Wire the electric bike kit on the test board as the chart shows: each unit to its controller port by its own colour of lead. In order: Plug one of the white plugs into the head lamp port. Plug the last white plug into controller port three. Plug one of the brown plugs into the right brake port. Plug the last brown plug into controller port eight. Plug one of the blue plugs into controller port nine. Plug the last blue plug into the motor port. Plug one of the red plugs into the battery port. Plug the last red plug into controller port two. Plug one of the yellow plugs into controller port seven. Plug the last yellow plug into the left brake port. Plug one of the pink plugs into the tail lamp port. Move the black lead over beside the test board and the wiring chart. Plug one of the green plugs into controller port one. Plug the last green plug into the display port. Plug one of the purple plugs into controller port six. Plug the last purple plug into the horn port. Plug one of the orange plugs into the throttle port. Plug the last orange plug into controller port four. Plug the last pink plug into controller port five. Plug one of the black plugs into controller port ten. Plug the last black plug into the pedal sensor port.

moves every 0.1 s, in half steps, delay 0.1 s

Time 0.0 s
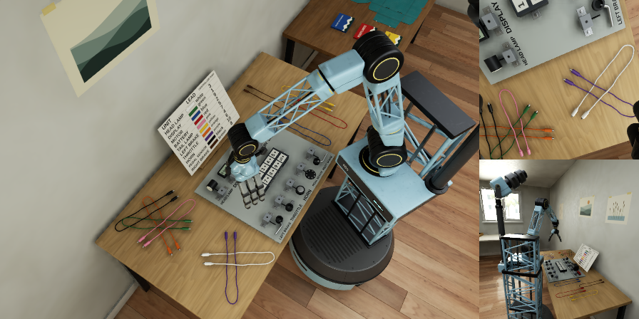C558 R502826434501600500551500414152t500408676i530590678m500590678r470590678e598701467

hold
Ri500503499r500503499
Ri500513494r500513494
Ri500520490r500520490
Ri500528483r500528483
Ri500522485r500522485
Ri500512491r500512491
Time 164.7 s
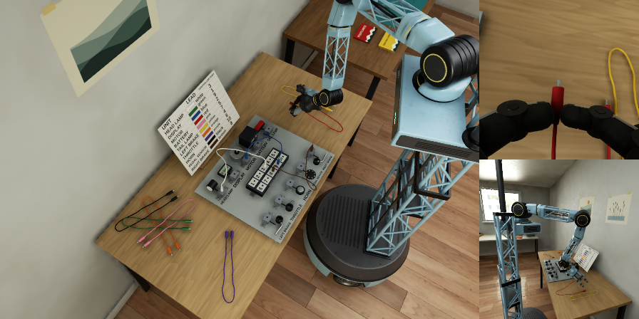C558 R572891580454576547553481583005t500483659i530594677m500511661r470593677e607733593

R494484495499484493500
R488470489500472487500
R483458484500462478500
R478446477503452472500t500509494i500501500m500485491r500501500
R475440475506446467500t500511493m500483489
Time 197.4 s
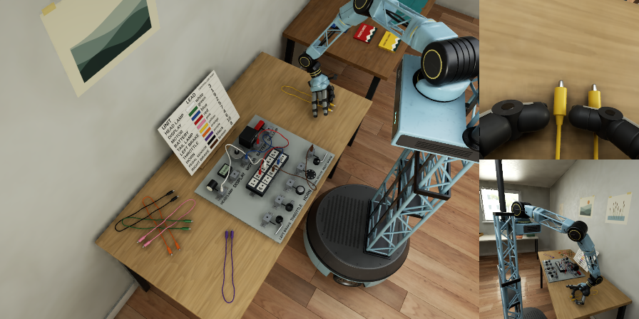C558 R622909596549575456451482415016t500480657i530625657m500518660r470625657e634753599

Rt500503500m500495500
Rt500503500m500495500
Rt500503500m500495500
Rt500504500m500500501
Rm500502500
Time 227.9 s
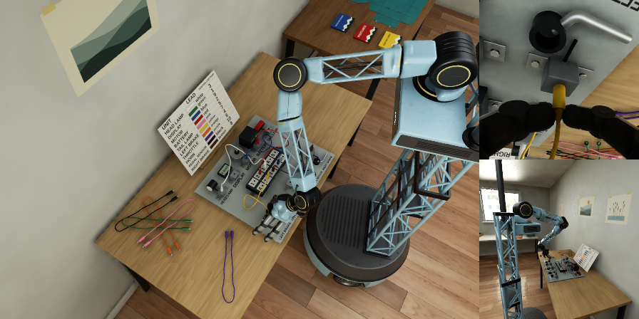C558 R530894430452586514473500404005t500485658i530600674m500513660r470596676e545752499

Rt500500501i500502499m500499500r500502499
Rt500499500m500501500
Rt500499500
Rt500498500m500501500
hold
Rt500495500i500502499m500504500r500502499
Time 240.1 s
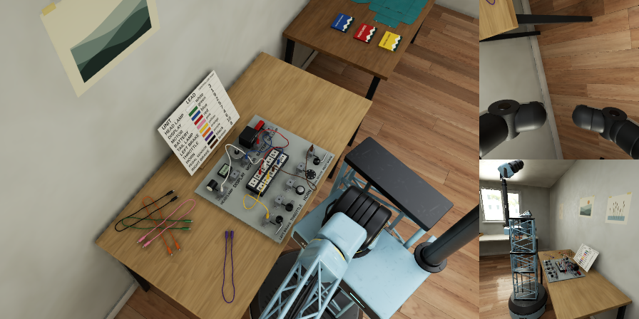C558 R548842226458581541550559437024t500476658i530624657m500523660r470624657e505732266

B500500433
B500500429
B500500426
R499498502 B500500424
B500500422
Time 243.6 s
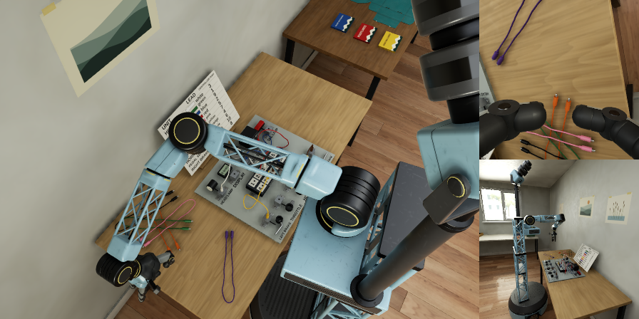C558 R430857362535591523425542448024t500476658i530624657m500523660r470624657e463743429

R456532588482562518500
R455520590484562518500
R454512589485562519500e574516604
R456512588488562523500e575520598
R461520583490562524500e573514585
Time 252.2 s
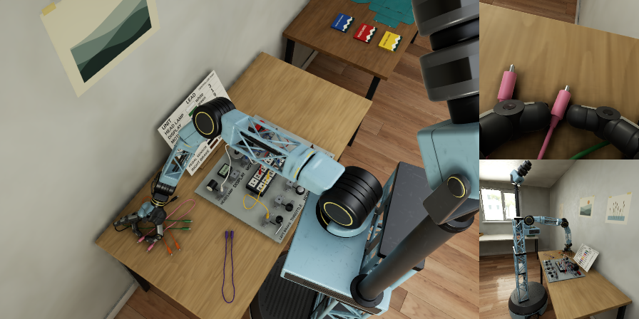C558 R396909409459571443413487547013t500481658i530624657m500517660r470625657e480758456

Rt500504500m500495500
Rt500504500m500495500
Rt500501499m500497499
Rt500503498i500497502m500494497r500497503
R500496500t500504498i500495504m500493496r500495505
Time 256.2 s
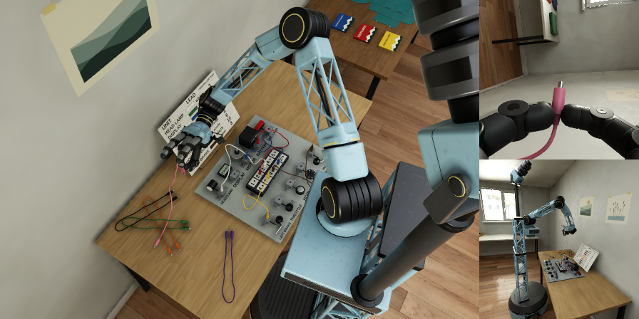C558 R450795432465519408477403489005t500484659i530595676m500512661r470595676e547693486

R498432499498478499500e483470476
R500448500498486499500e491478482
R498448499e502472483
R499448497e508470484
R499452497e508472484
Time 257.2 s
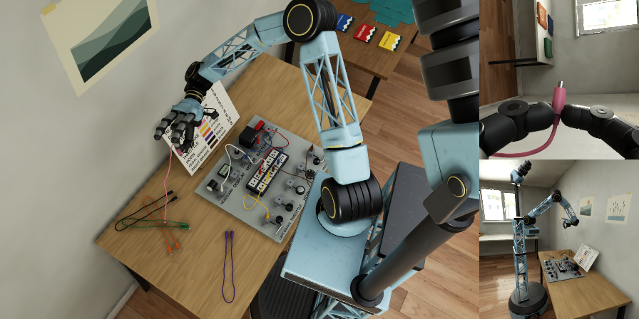C558 R450767432477519404478403486005t500484659i530595676m500512661r470595676e547675475

R500458500e509476482
R501454498e512476481
R501452498e512474481
R500456500e508476484
R500466500e506484488
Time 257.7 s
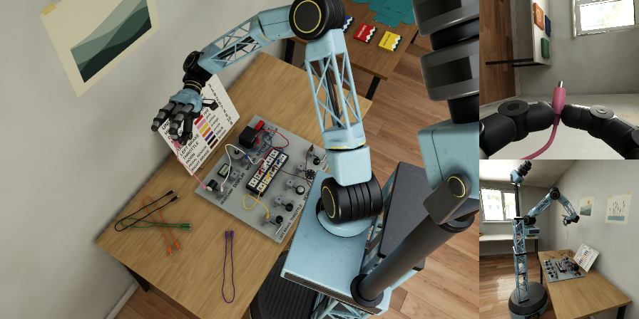C558 R450755432477519404478403486005t500484659i530595676m500512661r470595676e550668470

R500480500
R500492500
hold
R500500500
hold
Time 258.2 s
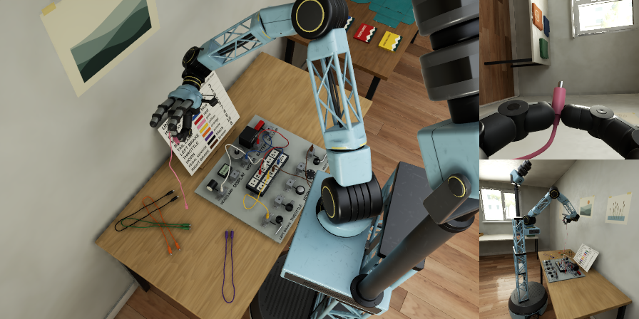C558 R450751432477519404478403486005t500484659i530595676m500512661r470595676e551665468

hold
hold
hold
hold
hold
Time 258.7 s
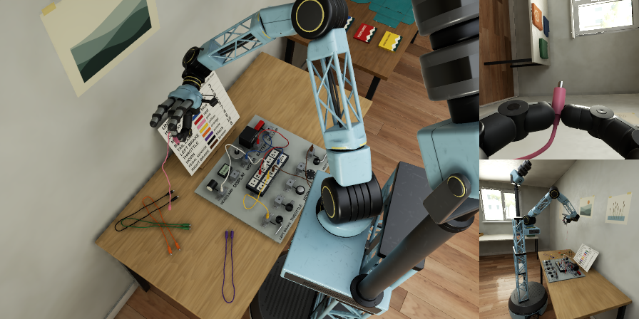C558 R450751432477519404478403486005t500484659i530595676m500512661r470595676e551666468

hold
hold
hold
hold
hold
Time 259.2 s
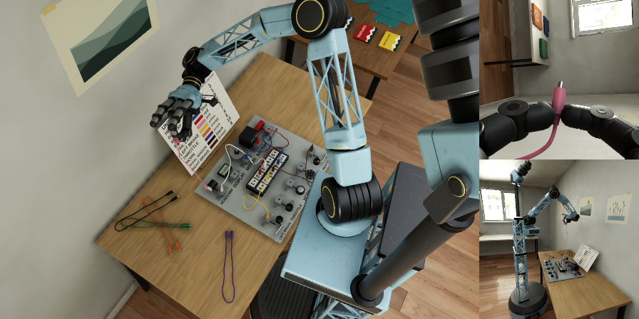C558 R450751432477519404478403486005t500484659i530595676m500512661r470595676e551666468

hold
hold
hold
hold
hold
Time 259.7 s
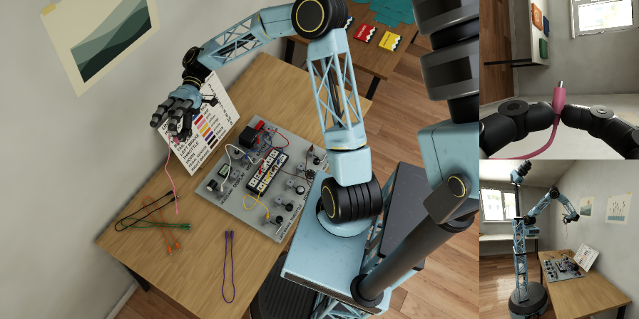C558 R450751432477519404478403486005t500484659i530595676m500512661r470595676e551666468

hold
hold
hold
hold
hold
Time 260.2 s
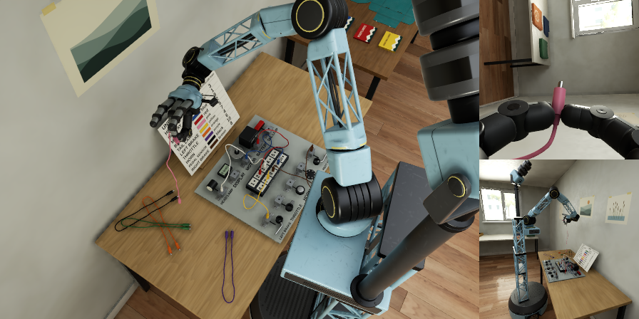C558 R450751432477519404478403486005t500484659i530595676m500512661r470595676e551666468

hold
hold
hold
hold
hold
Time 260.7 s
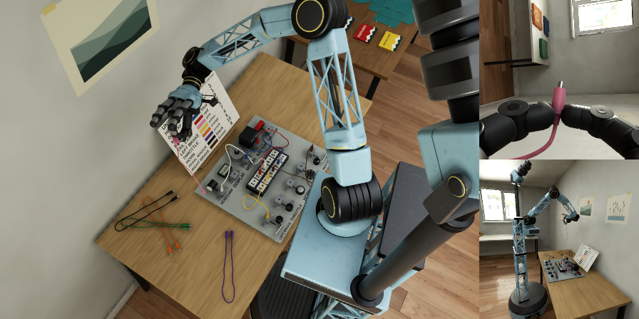C558 R450751432477519404478403486005t500484659i530595676m500512661r470595676e551666468

hold
hold
hold
hold
hold
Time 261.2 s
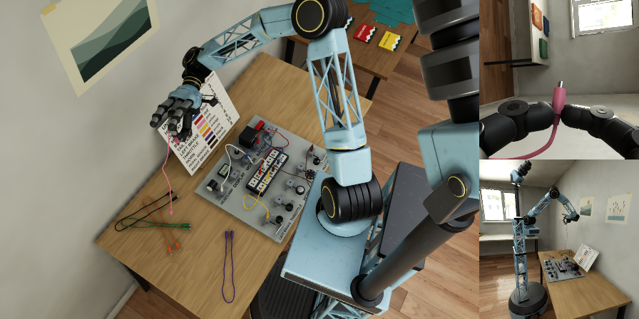C558 R450751432477519404478403486005t500484659i530595676m500512661r470595676e551666468

hold
hold
hold
hold
hold
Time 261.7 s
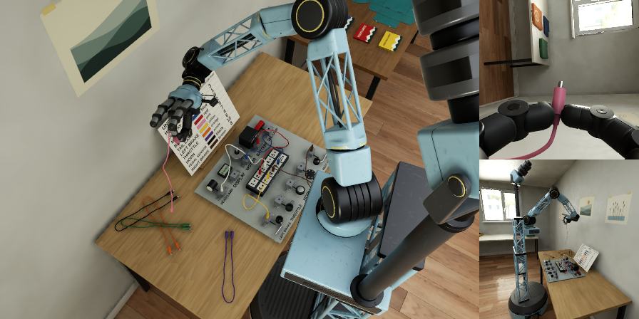C558 R450751432477519404478403486005t500484659i530595676m500512661r470595676e551666468

hold
hold
hold
hold
hold
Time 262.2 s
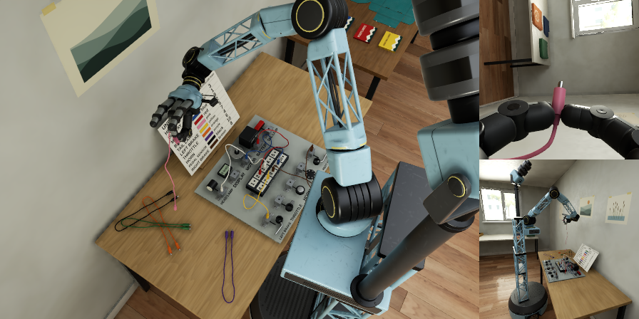C558 R450751432477519404478403486005t500484659i530595676m500512661r470595676e551666468

hold
hold
hold
hold
hold
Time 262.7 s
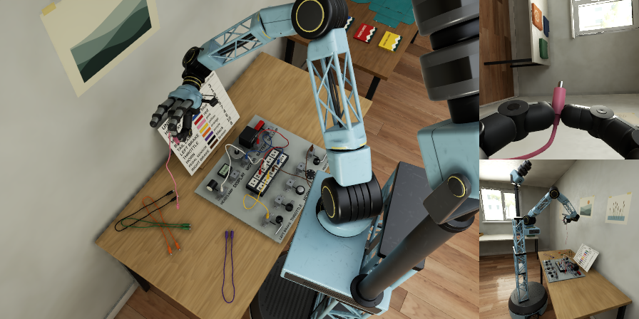C558 R450751432477519404478403486005t500484659i530595676m500512661r470595676e551666468

hold
hold
hold
hold
hold
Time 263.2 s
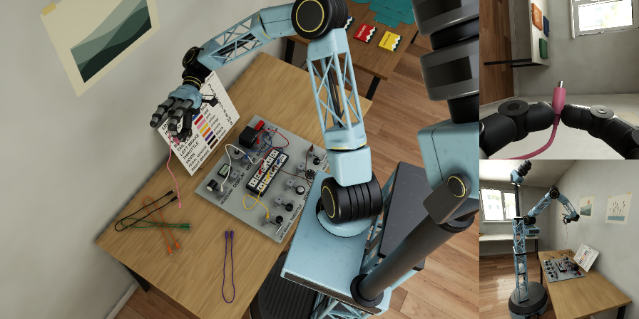C558 R450751432477519404478403486005t500484659i530595676m500512661r470595676e551666468

hold
hold
hold
hold
hold
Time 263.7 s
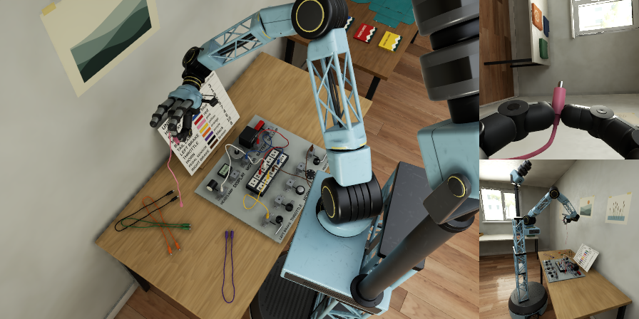C558 R450751432477519404478403486005t500484659i530595676m500512661r470595676e551666468

hold
hold
hold
hold
hold
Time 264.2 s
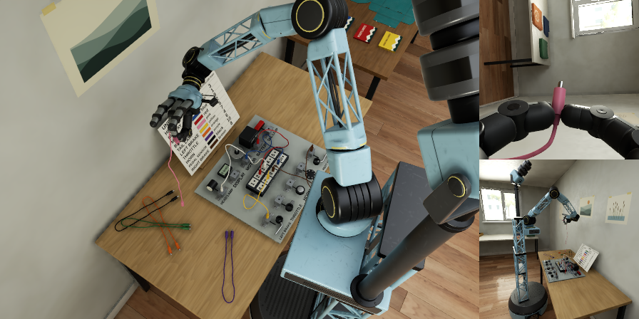C558 R450751432477519404478403486005t500484659i530595676m500512661r470595676e551666468

hold
hold
hold
hold
hold
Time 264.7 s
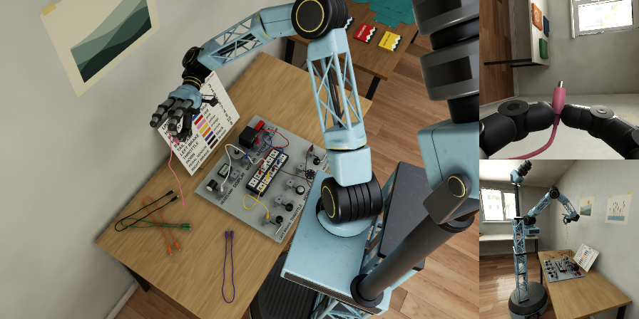C558 R450751432477519404478403486005t500484659i530595676m500512661r470595676e551666468

hold
hold
hold
hold
hold
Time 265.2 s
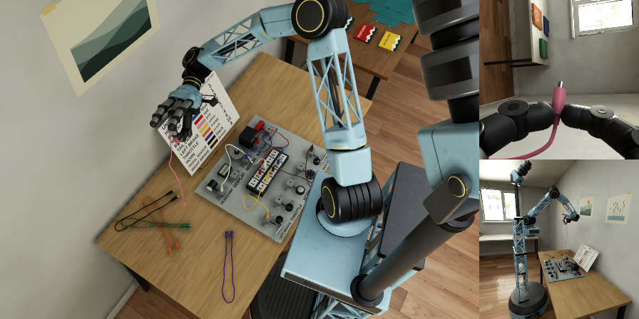C558 R450751432477519404478403486005t500484659i530595676m500512661r470595676e551666468

hold
Rm500475483
hold
hold
hold
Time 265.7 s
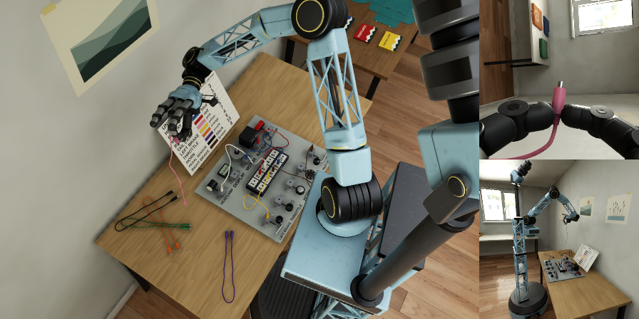C558 R450751432477519404478403486005t500484659i530595676m500512661r470595676e551666468

hold
hold
hold
R500472500
R500446500
R501426498e516464470
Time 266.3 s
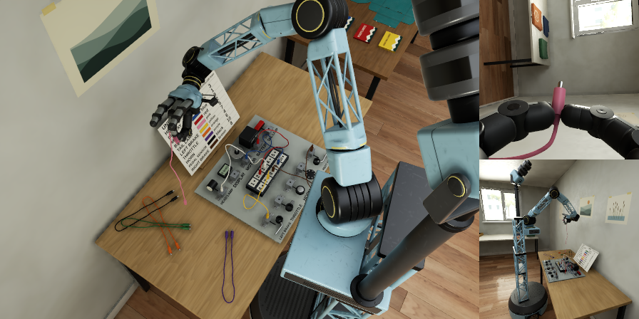C558 R450749432477518404478403487005t500484659i530595676m500512661r470595676e551664467

R504422500e523464469
R514430521500506500500e534464470
R531444544500514500500
R553464571497522501500
R568482590497528501500
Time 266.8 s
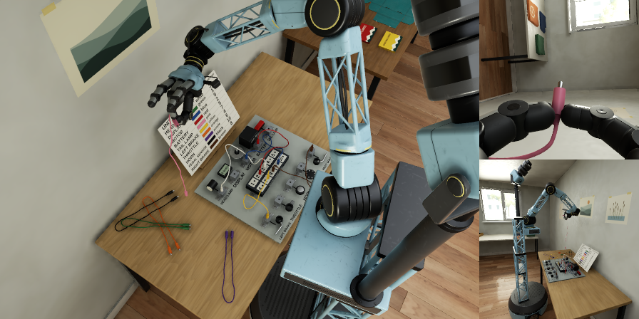C558 R453731436473520406477404486005t500484659i530595676m500512661r470595676e559654458

R572494599499532502500e573482486
R572498599500532500500e569486489
R573500597498532499500e560490489
R572500599500532500500e554490488
R572500601500532500500e551492488
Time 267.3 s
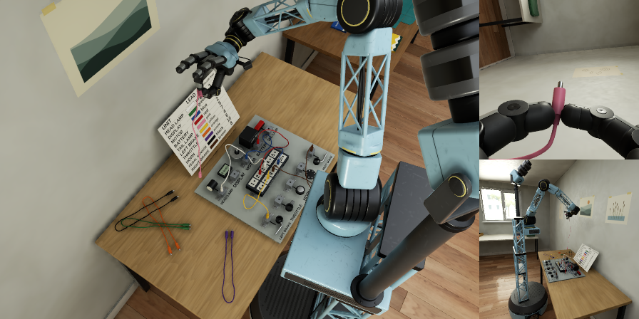C558 R472728462447519418475403495005t500484659i530595676m500512661r470595676e577649453

R572500599500532500500e549496492
R572502596500532500500e547498493
R572500596500532500500e542498493
R569500597500532500500e541500494
R569500597500532500500e539502495
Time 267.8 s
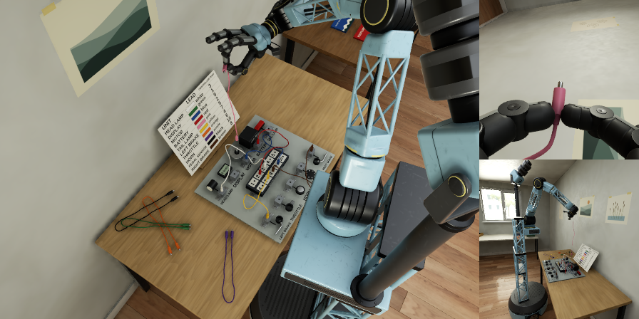C558 R491728489425519437474403502005t500484659i530595676m500512661r470595676e590647450

R572500596500532500500e538504497
R572500596500534500500e535504498
R570500595500534500500e534506500
R569500597500534500500e531508501
R569500597502534501500e530508502
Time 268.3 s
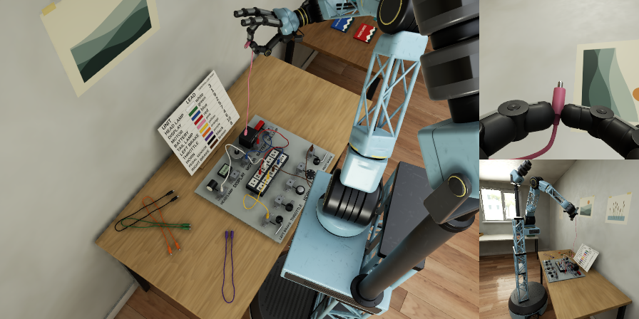C558 R510728515409519463476404510005t500484659i530595676m500512661r470595676e600649450

R570498595502534501500e529508501
R568498594500534500500e528510503
R568500594500534500500e527512505
R567500596500534500500e524512506
R569500597500534500500e521512507
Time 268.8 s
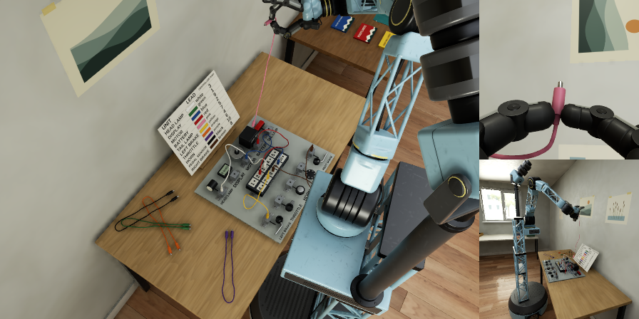C558 R529728542402519491480404517005t500484659i530595676m500512661r470595676e607652451

R567498596502534501500e520512508
R567498596502534501500e520512508
R567500596500536500500e518512509
R564500597500536500500e515514510
R564506597500534500500e515518515
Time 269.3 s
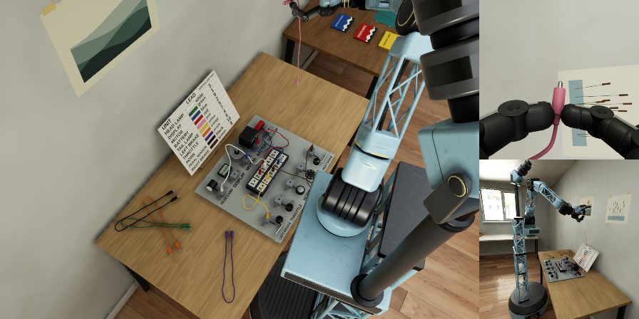C558 R549728568404519521486404522005t500484659i530595676m500512661r470595676e613656454

R562516593503534499500e515522519
R552536577502528501500
R537552555500522500500
R516538529
hold
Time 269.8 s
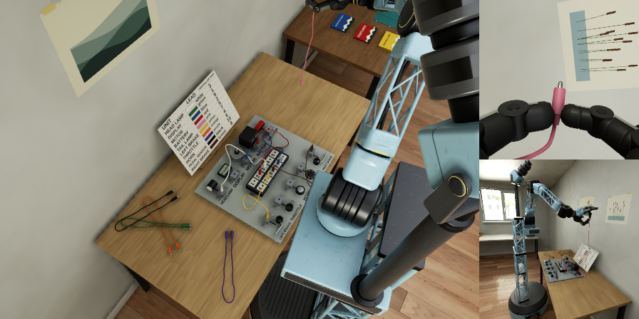C558 R565736590412519544492404525005t500484659i530595676m500512661r470595676e617663461

R496500498
hold
R498500499500502500500
hold
hold
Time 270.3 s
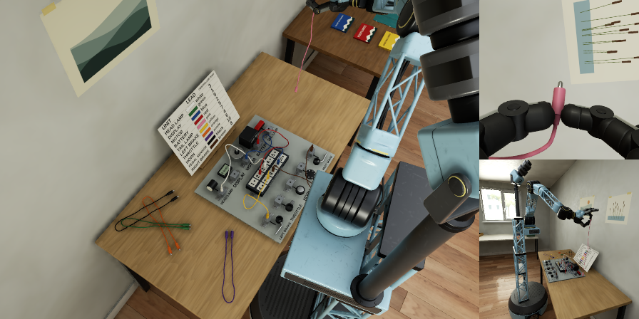C558 R565737592413519546492404525005t500484659i530595676m500512661r470595676e618664461

hold
hold
hold
hold
hold
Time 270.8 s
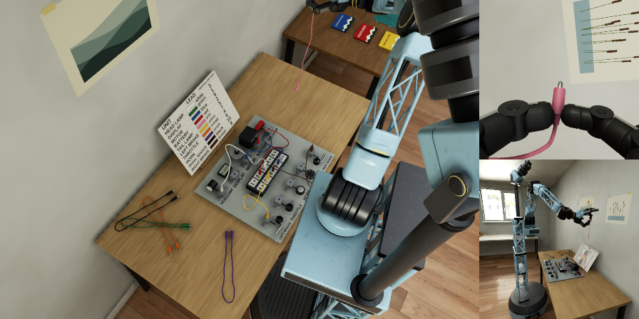C558 R565737592413519546493404525005t500484659i530595676m500512661r470595676e617664461

R500500500
hold
hold
hold
hold
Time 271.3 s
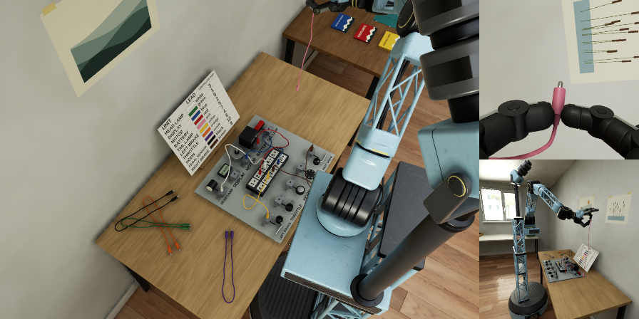C558 R565737592413519546493404525005t500484659i530595676m500512661r470595676e617664461

hold
hold
hold
R500518500
R500540500
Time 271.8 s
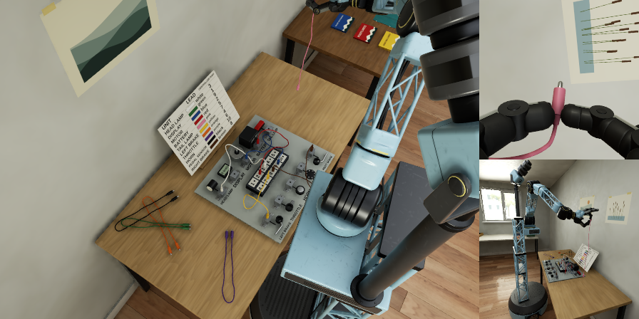C558 R565737592413519546493404525005t500484659i530595676m500512661r470595676e617664461

R500570500e517532524
R498592499e521542529
R497610494496506498500e516540529
R493618487492516494500e506524519
R483618476484530487500e488494501
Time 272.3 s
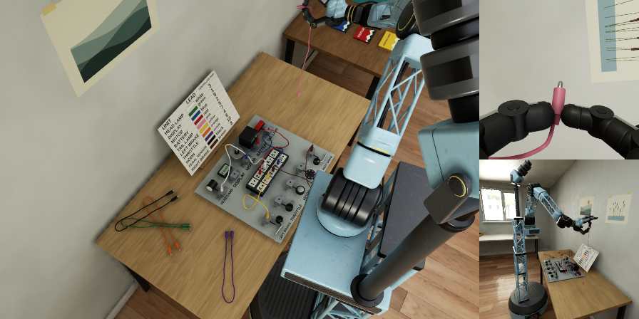C558 R565757591414520547493404526005t500484659i530595676m500512661r470595676e621672467

R477614466476542481500e469470486
R475598462474542477500t500517488m500476484e456460484
R478584464474540477500
R481578467475536478500
R482570470478532477500
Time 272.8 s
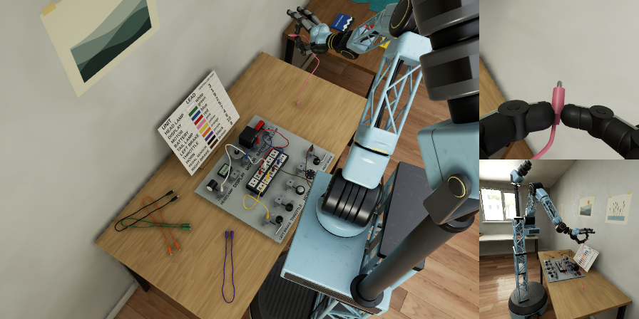C558 R560786584437541566491412547005t500484659i530595676m500512661r470595676e614668467

R482562475482528479500
R483558477481528481500
R483556480482526482500e410490507
R483548480484522483500e411492506
R487542482486520484500
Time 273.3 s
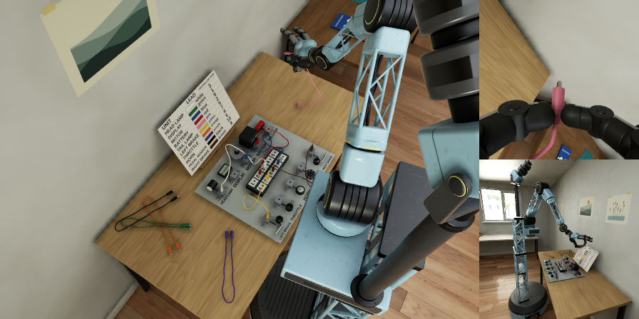C558 R556804578463562569492423564005t500484659i530595676m500512661r470595676e595664469

R488540485486520484500
R485542485486520484500
R485540485487518486500
R485540485488518485500
R488540485486518484500
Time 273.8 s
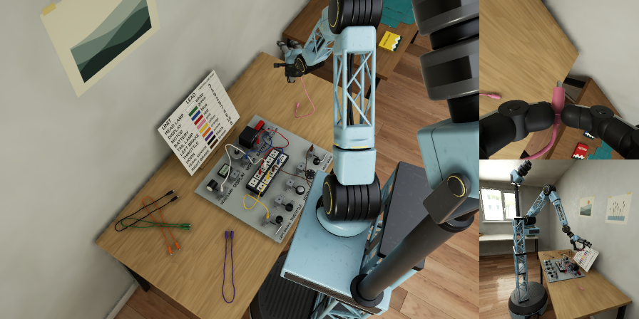C558 R553817573482574565494434574005t500484659i530595676m500512661r470595676e571665471

R482540484486516484500
R483538484488516485500
R484540483486518484500
R483540480484518483500
R480542478485516481500
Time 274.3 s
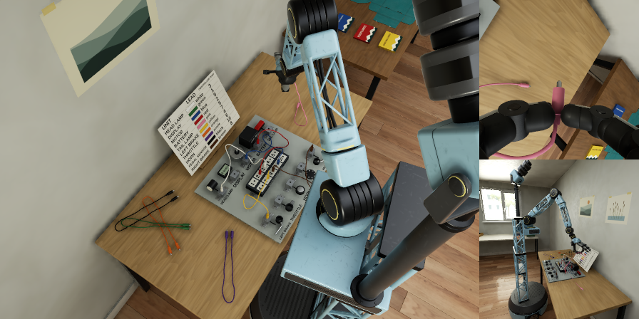C558 R551829568502583555498445583005t500484659i530595676m500512661r470595676e544671471

R480542478485516481500
R477542479484516483500
R478548477482518479500e396570484
R477560475474522473500e399588490
R475568474469524468500e408608499
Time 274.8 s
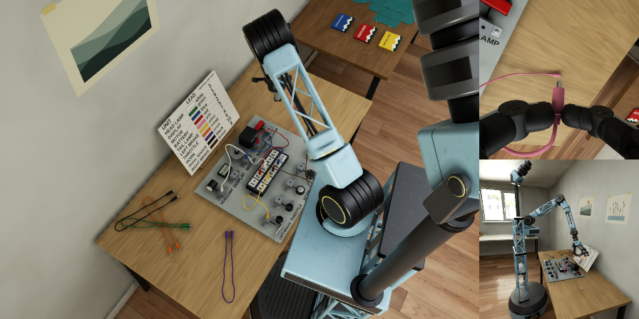C558 R546841561522589540503459591005t500484659i530595676m500512661r470595676e516685467

R475570475467522465500e425622510
R478568477466520466500
R477568479465518468500e473626534
R479572480467516469500e505622547
R482574482467514472500e528620555
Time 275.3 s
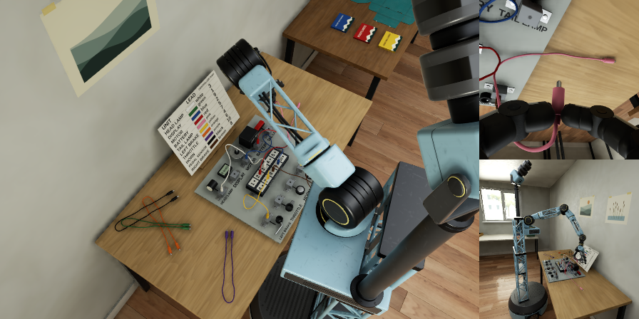C558 R541859554552585505514486598005t500484658i530595676m500512661r470595676e501715472

R488574485470512475500e542624558
R491582486476508481500e534628543
R494592490484504487500e523626525
R497580494492502494500e514600512
R501554498
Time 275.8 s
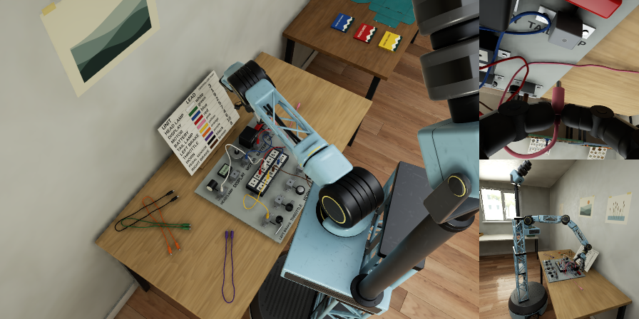C558 R538880549568571480522506597005t500484658i530595676m500512661r470595676e508749483

R502526501
R500510500
hold
hold
hold
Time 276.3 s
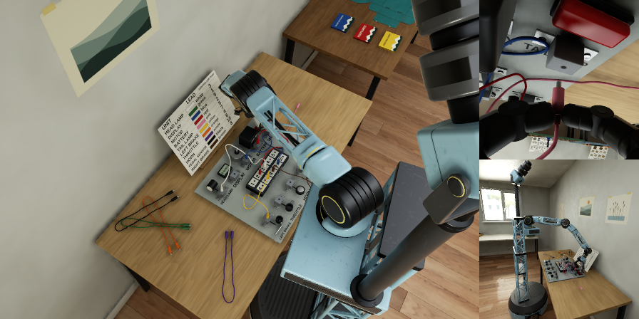C558 R538888549568570479522507597005t500484658i530595676m500512661r470595676e509757484

hold
R497510501505500498500
R497518501510500494500
R498518499508500493500
R500514500505500496500
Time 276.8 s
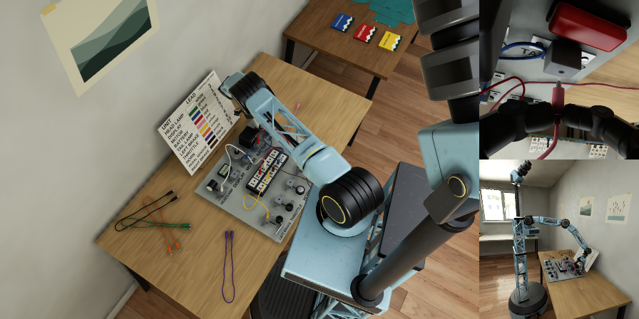C558 R537890549569570482523503597005t500484658i530595676m500512661r470595676e508759483

R502512501
R500512500501498498500
R498514499
R498518499
R501522498
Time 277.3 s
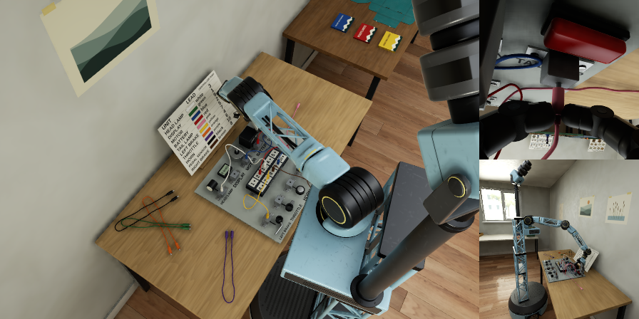C558 R537893550572568484522500598005t500484658i530595676m500512661r470595676e507763482

R501526498
hold
R501514498
Rt500515490m500474481
hold
